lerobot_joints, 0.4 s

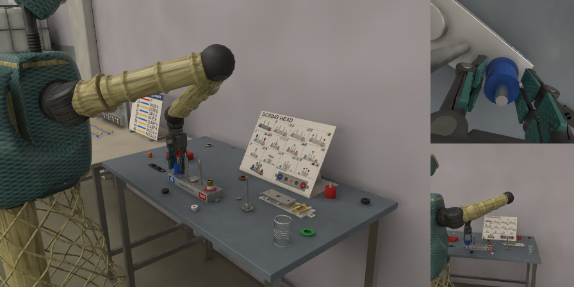R joints 114 48 45 134 -97 -60 -116, 513 -190 74, 0 -1 -100, -31 95 -1, 49. Torso joints 730. Base. Camera -377 -1515 668, 61 73 -30, 76 -65 -4
{"j1.pos": 113.7, "j2.pos": 47.9, "j3.pos": 44.7, "j4.pos": 133.8, "j5.pos": -97.2, "j6.pos": -60.2, "j7.pos": -116.5, "grip.pos": 44, "t1.pos": 730.2, "forward.pos": 0.0, "left.pos": 0.0, "turn_left.pos": 0.0}

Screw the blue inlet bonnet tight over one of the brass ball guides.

{"j1.pos": 113.8, "j2.pos": 47.9, "j3.pos": 44.6, "j4.pos": 133.9, "j5.pos": -97.3, "j6.pos": -60.1, "j7.pos": -117.2, "grip.pos": 44, "t1.pos": 730.2, "forward.pos": 0.0, "left.pos": 0.0, "turn_left.pos": 0.0}
